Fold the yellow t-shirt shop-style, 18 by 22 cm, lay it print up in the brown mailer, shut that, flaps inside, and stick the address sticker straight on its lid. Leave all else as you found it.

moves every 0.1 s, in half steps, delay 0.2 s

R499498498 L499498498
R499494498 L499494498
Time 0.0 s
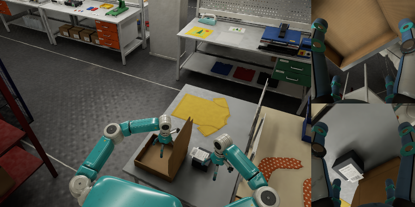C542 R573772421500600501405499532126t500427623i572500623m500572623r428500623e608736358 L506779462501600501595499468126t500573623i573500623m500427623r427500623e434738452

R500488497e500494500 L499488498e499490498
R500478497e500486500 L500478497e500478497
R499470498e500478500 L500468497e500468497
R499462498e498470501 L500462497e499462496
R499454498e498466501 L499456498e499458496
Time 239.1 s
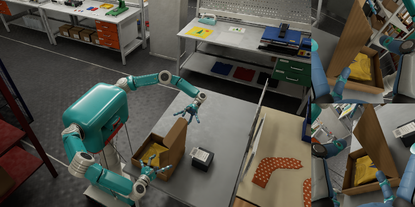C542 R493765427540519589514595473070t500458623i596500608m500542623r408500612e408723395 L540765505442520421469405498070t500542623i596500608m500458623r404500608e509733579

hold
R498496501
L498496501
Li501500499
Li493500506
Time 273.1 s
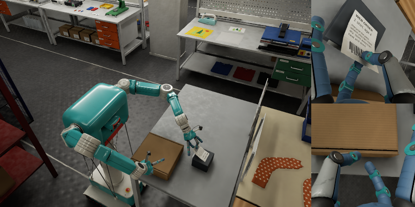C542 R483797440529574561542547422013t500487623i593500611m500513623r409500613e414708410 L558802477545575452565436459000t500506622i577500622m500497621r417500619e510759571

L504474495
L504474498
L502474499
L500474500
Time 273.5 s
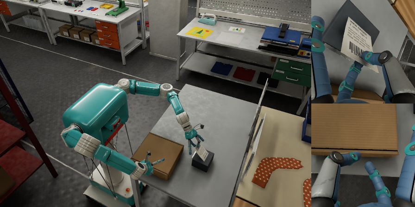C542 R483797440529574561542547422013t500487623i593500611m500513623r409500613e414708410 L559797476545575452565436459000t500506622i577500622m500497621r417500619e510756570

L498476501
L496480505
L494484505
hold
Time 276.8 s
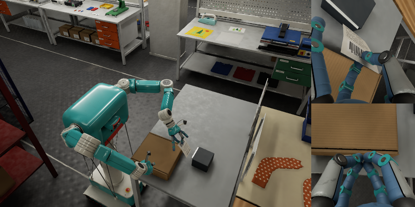C542 R483797440529574561542547422004t500492623i509500624m500509623r490500623e414708410 L528791478549573451564432463000t500506622i576500622m500497621r417500619e511753576

L427502497498498496500
L427504497499496498500e497504472
L427506501499496498500e496504471
L428506505498498496500e495504469
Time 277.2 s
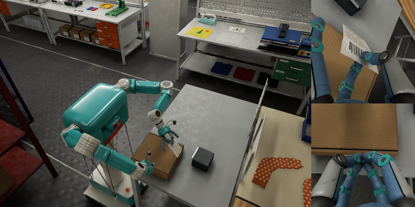C542 R483797440529574561541547422004t500492623i509500624m500509623r490500623e414708410 L513792478551571451563431465000t500506621i576500622m500497621r417500619e510754571

L437510508
L445508510
L454508510
L463508512
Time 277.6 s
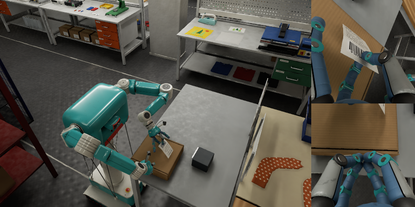C542 R483797440529574561541547422004t500492623i509500624m500509623r490500623e414708410 L499794479553570451562429467000t500506621i576500622m500497621r417500619e510756565

L479504506
L493500504
hold
hold
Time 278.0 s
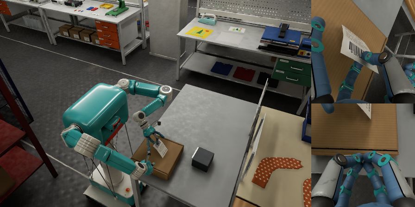C542 R483797440529574561542547422004t500492623i509500624m500509623r490500623e414708410 L492796481553570451562429467000t500506621i576500622m500497622r417500619e509757563

R501498506 L498500501
R503498510 L498506501
R506498517 L499510503
R510500524 L497510504
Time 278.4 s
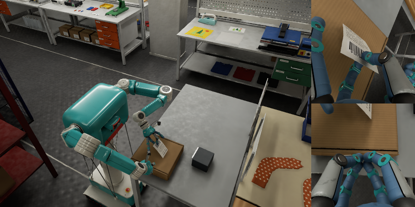C542 R483797441529574561542547422004t500492623i509500624m500509623r490500623e415708410 L492796481553570452563429467000t500506621i576500622m500497622r417500619e509758564

R513502529 L493510504
R515502533 L491510505
R517506538 L488512506
R521508541 L486514507
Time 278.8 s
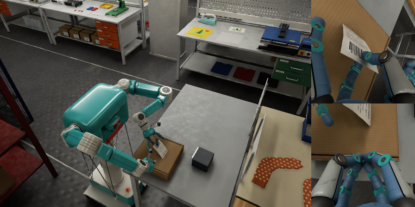C542 R486798446528574561541547422004t500492623i509500624m500509623r490500623e418709413 L492799481553570452563430467000t500506621i576500622m500497622r417500619e509760564

R520510544 L486518507
R520512544 L486518507
R521514545 L484518508
R521514545 L486518507
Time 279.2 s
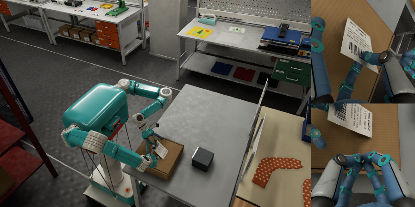C542 R491800455528574561541547422004t500492623i509500624m500509623r490500623e424711418 L489803483553570452563430467000t500506621i576500622m500497622r417500619e508763563

R521516545 L488520506
R523518545 L488520506
R522520543 L489518505
R519518542 L493514504
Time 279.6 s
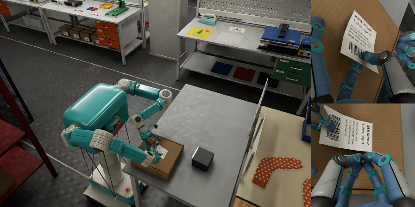C542 R495804465528574561542547422004t500492623i509500624m500509623r490500623e430715423 L487808484553570452563429467000t500506621i576500622m500497622r417500619e508766563

R516516537 L496508505e497502499
R515516533 L497504504e501496502
R512512528
R509510522
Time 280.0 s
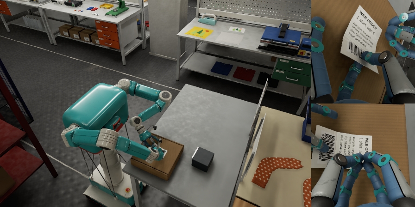C542 R500809473528574561542547422004t500492623i509500624m500509623r490500623e435719428 L485811485553570452562429467000t500506621i576500622m500497622r417500619e507767562

R507506514
R503502510
R500500504
hold
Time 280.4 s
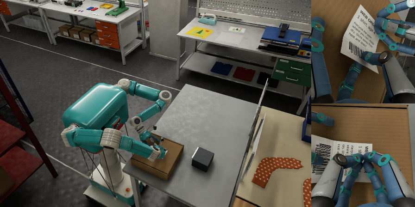C542 R502811477528574561542547422004t500492623i509500624m500509623r490500623e437721430 L485811485553570452563429467000t500506621i576500622m500497622r417500619e507767562

hold
hold
R498502501
R498506501
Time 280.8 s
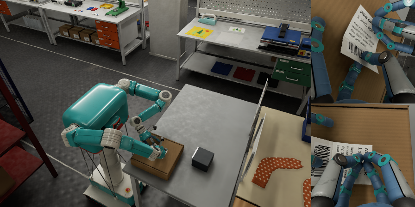C542 R502812478529574561542547422004t500492623i509500624m500509623r490500623e437721430 L485811485553570452563429467000t500506621i576500622m500497622r417500619e507767562

R498510501
R498510501
R498508501
R500506500
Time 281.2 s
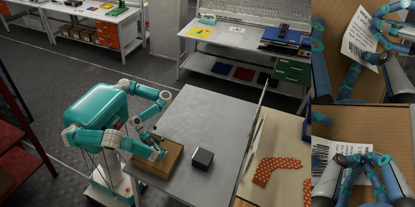C542 R502814478528574561542547422004t500492623i509500624m500509623r490500623e438723430 L485811485553570452563429467000t500505621i576500622m500497622r417500619e507767562

R498504501r501500500
hold
R498502501r501500501
hold
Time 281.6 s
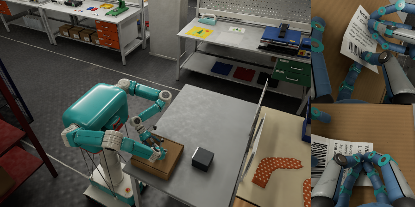C542 R502815478529574561542547422003t500492623i509500624m500508623r492500623e438724430 L485811485553570452562429467000t500505621i576500622m500497622r417500619e507767562

Rm500501500r501500501
Rr500500501
Rr499500501 Lt500491494m500509494r499500499
Lt500497498m500503498r499500500
Lt500501500m500499500
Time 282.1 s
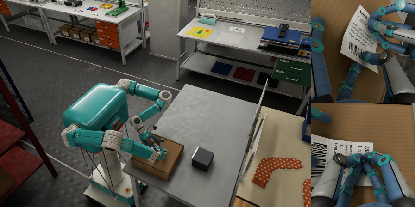C542 R502815478529574561542547422004t500491623i509500624m500508623r493500624e438724430 L485811485553570452562429467000t500506621i576500622m500497622r417500619e507767562

Lt500502500m500498500r499500499
Lt500503500m500497500
Lt500504500m500495500r501500501
Lt500508501i510500495m500487501r494500496
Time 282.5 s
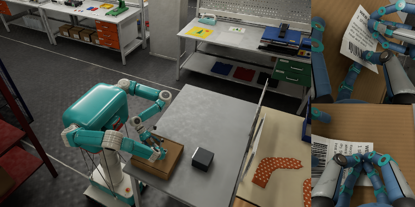C542 R502815478529574561542547422004t500491623i509500624m500508623r493500624e438724430 L485811485553570452562429467000t500508622i576500622m500495621r417500619e507767562

Lt500507501i514500492m500486501r490500493
Lt500505501i514500492m500487501r494500495
Lt500503501i511500492m500490501r492500493
L495496503i508500494r495500496
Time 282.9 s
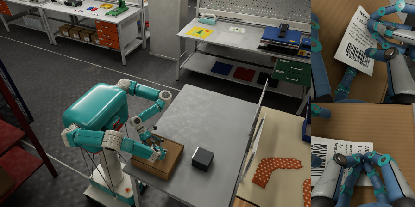C542 R502815478528574561542548423004t500491623i509500624m500508623r493500624e438724430 L486811485553570452562429467019t500516623i588500615m500483623r411500614e507767562

L490496503r494500495
Rr498500499 L486494507498500501500m500498500
Rm500500501r497500499 L480490510i503500497m500499500
Rr495500499 L480488513500500500500m500501500r498500498
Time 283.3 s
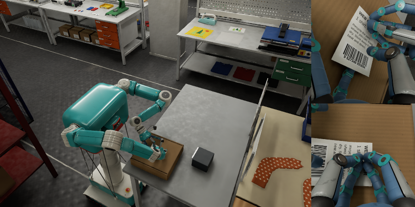C542 R502815478528574561542548423004t500491623i509500624m500508623r492500623e438724430 L485811485553569451562429467026t500517623i595500610m500478623r405500610e507768562

L479486515m500502500
Rr497500501 L480484519i503500498m500503500
Rm500501500r498500503 L481480521m500503500
Rm500502500r502500502 L486476521i502500498e504474498
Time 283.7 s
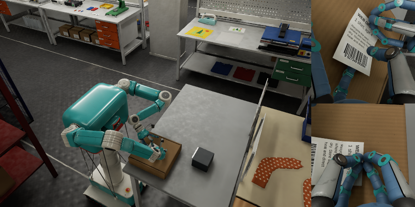C542 R502815478528574561542548423003t500491623i509500624m500508623r491500621e438724430 L481809488553569451562429467024t500517623i594500610m500479624r405500610e507767562

Rr506500500 L493476522m500503499e505464502
Rm500503500r506500500 L499480521e505466506
R500502500r504500500 L500488513e503480505
hold
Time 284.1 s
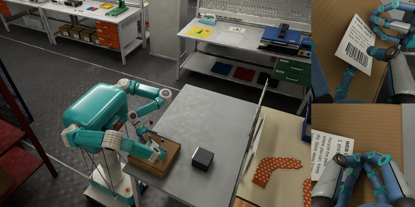C542 R502815478529574561542547422004t500491623i509500624m500508623r493500623e438724430 L479804492553569451563429467021t500517623i596500608m500482623r405500610e508761562

Rm500502502r500500499 L498498501m500501500
Rr498500498
hold
Rm500500501r499500500
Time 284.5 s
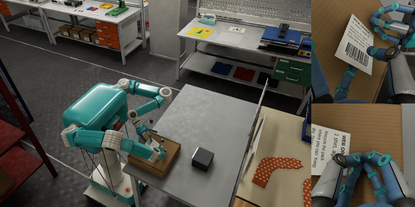C542 R502815478529574561542547422004t500491623i509500624m500508623r493500623e438724430 L479804493553569451563429467020t500517623i596500608m500483623r405500610e508760563

Rm500501501
L500498500
Rm500502501r499500501
Rm500503501r499500502
Rr498500502 Lm500499500
hold
R498498501m500503502r497500501 L499500503
R498494501 L499502503
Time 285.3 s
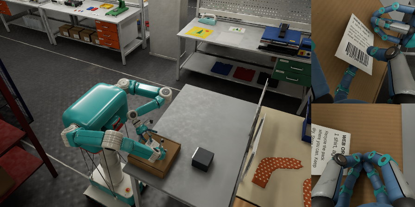C542 R502815478529574561542547422004t500491623i509500624m500508623r492500624e438724430 L479804493553569451563429467020t500517623i596500608m500483623r405500610e508761563

R497486504m500499500r499500499 L496506502
R495480507500498500500m500498499 L496510500
R490480512500496500500r501500499 L495514503
R484484517500492500500m500499499 L496514505
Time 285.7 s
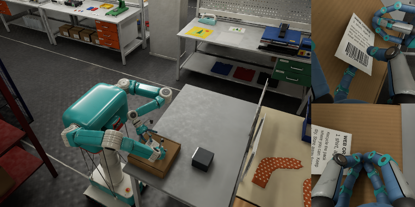C542 R502813478528574561542547422005t500491623i509500624m500509624r491500624e437722430 L479806493553569451563429467021t500517623i596500608m500483623r405500610e508762563

R479488524500490500500e496492500 L496512502
R478490527500490500500 L497510499
R478496527500490500500 L498508501
R480502523500490500500 L498506501m500500501
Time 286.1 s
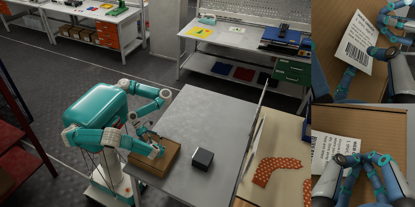C542 R498811482525574562546547425004t500491623i509500624m500509623r491500623e437720431 L479809493553569451563429467021t500517623i596500608m500483623r405500610e508764563

R484508517
R490510512500496500500
R495510507 L498498501
R497510504
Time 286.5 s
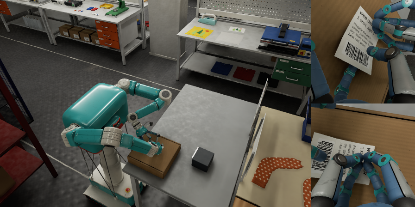C542 R495812486521574563550547428004t500491623i509500624m500509623r491500623e437720432 L479810493553569451563429467021t500517623i596500608m500482624r405500610e508765563

R498510501 Lm500500499
R498508501
R498506501
R498506501
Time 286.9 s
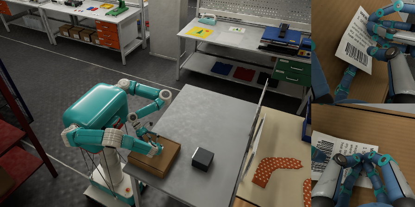C542 R494815487521574564551547428004t500491623i509500624m500509623r491500623e438722431 L479810493553569451563429467021t500517623i596500608m500483623r405500610e508765563

R498508501r500500501
Rm500501501
Rr499500502
Rm500503502r498500502
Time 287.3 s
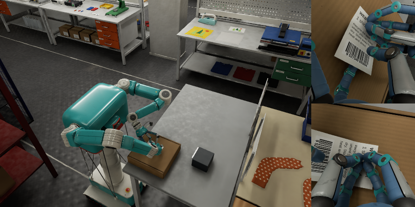C542 R495816487521574564551547428003t500491623i509500624m500508623r492500623e438723431 L479811493553569451562429467021t500517623i596500608m500483623r405500609e508765563

Rr497500502
hold
hold
R498506501m500501500r499500499
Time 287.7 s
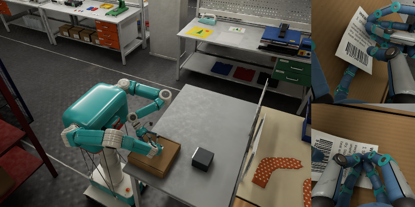C542 R494815487521574564551547428003t500491623i509500624m500508623r493500624e438723431 L479810493553569451563429467021t500517623i596500608m500483623r405500609e508765563

R498508501r498500499
Rm500502500r497500499
R496508502m500503501
Rm500505502r496500501 L496498502
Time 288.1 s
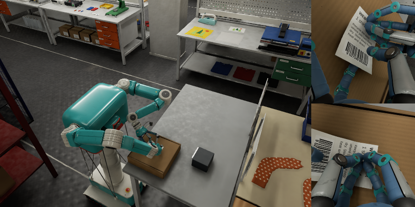C542 R495816487521574564551547428003t500491623i509500624m500507622r492500622e438723431 L479810493553569451563429467021t500517623i596500608m500483623r405500609e508765563

R496508500m500506503r496500503 L493496504
L491496505
L493498504
L493498504e498490492
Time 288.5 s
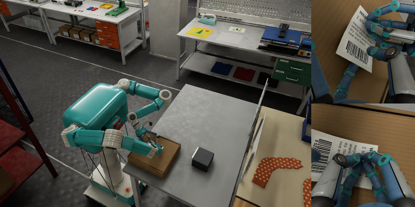C542 R495816487521574564551547428003t500491623i509500624m500507622r492500622e438723431 L478810494553569451562429467021t500517623i596500608m500483623r405500609e508766562

L493498504e500484491
Le498488492
hold
hold
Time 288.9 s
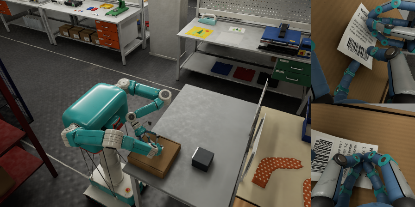C542 R495816487521574564551547428003t500491623i509500624m500507622r492500622e438723431 L476810494553569451562429467021t500517623i596500608m500483623r405500609e508764561

L496498505e500494496
L493496508e502484495
Rm500501501r499500501 L491494509502500504500e500482496
Rm500502502r498500502 L492492511504500507500e504478503
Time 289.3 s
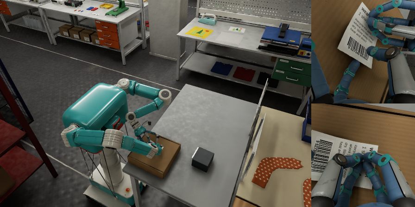C542 R495816487521574564551547428003t500491623i509500624m500507622r492500622e438723431 L475810495553569451562429467021t500517623i596500608m500483623r405500609e508762560

Rm500504503r497500503 L497486513506500512500e505476515
L506476517508500516500
Rm500505504r496500504 L516466523511500517500
Rm500507504r495500503 L528460528512500519500
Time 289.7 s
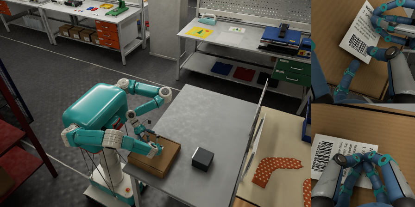C542 R495816487521574564551547428003t500491623i509500624m500507623r493500623e438723431 L475808498547576454568436464021t500517623i596500608m500483623r405500609e509756563

L543458536511500521500e509468592
L557458545511500521500
L567460551510500520500
L573464555508500516500
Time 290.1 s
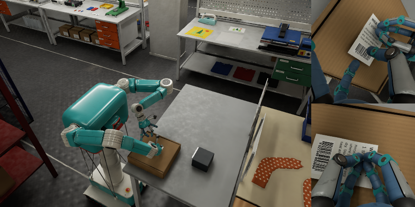C542 R495816487521574564551547428003t500491623i509500624m500507624r493500624e438723431 L484799506535585461577450459021t500517623i596500608m500483623r405500609e511749583

L580470560507500514500
L585476562506500512500
L587480561505500511500
L584484559505500509500
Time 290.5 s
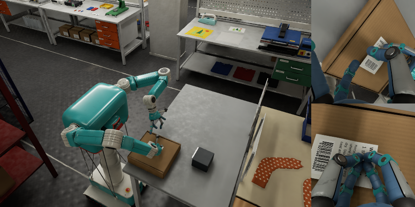C542 R494816487521574564551547428003t500491623i509500624m500507624r493500624e438723431 L501793519525591466582461457021t500517623i596500608m500483623r405500609e506742607

L568488551
L550492542503500501500
L528496524
hold
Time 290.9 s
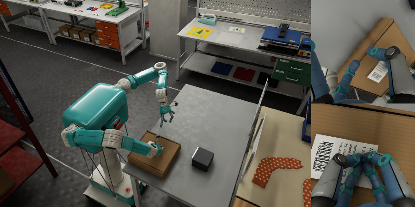C542 R494816487521574564551547428003t500491623i509500624m500507624r493500624e438723431 L515791530521592468583466456021t500517623i596500608m500483623r405500609e500740619

hold
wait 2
R497504504 Lt500504500m500496500
R497498504 Lt500513500m500488500
R494492505 Lt500520500m500480500
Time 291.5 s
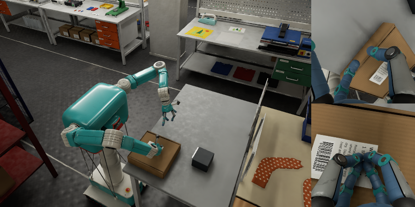C542 R494816487521574564551547428003t500491623i509500624m500507624r493500624e438723431 L517791531521592468583466456021t500517623i596500608m500482623r405500609e500740620

R488486508m500501498r500500498 Lt500525500m500474500
R480486513m500501498r501500497 Lt500527500m500472500
R471490514m500497497r502500498 Lt500527500m500471500
R468498516 Lt500527499m500471499
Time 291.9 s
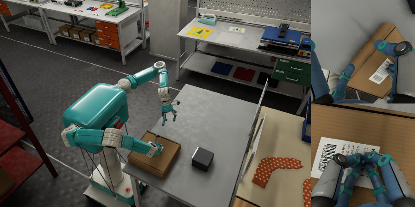C542 R493814488521574564551547428006t500491623i509500624m500510624r490500624e437721431 L517791531521592468583466456065t500541624i596500608m500461623r405500609e500740620

R471504514m500499500 Lt500517499m500479499
R479510511 Lt500509499
R488512506 Lt500504500
R495512503m500499500
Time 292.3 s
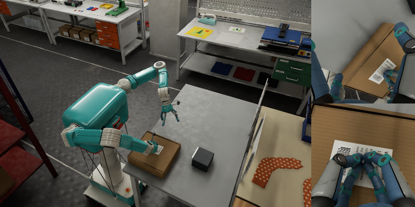C542 R487814491521574564551547428005t500491623i509500624m500509623r491500623e436720429 L517791531521592468583466456126t500570623i596500608m500430623r405500609e500740620

R498510501
Rm500500501r500500501
Rm500502502
R498502501r498500502
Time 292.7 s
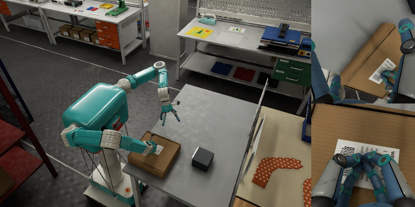C542 R486816491521574564551547428003t500491623i509500624m500507622r492500622e437721429 L517791531521592468583466456126t500573623i596500608m500427623r404500609e500740620

R498496501m500504503r497500502
R496490505m500505503
R490486507m500505502r497500502
R479486511m500502500r500500499
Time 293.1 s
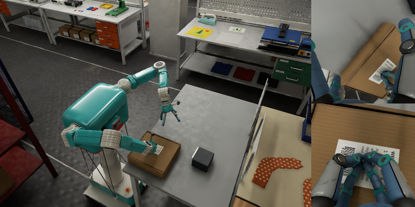C542 R486815492521574564551547428005t500491623i509500624m500510625r490500624e436720429 L517791531521592468583466456126t500573623i596500608m500427623r404500609e500740620

R471490514m500498498r501500499
R470496515m500497498r502500498 Lr499500499
R471504517500498500500
R480510513
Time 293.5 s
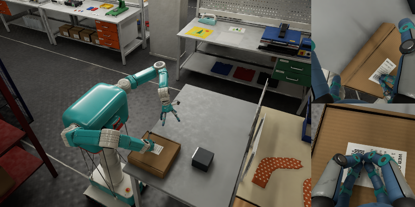C542 R481814494521574563551547428005t500491623i509500624m500510624r491500624e435719428 L517791531521592468583466456126t500573623i596500608m500427623r404500609e500740620

R489512505
R494512501
R496510502m500499500
hold
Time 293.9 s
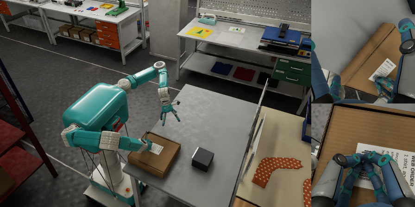C542 R478816496520574564551548428003t500491623i509500624m500508623r492500623e435721426 L517791531521592468583466456126t500573623i596500608m500427623r405500609e500740620

R498508501m500502501r499500502
Rm500503502
Rm500505502r498500503
Rm500506503r496500503
Rm500507503r495500503
hold
R502508499
R507508496
R514508493
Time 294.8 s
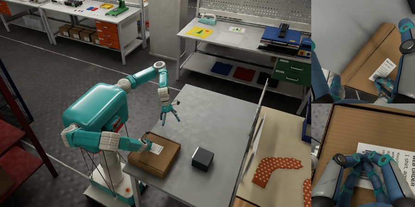C542 R478816496520574564551548429003t500491623i509500624m500507623r493500623e435721426 L517791531521592468583466456126t500573623i596500608m500427623r405500609e500740620

R520508487
R522508486
R526508485
R526508485
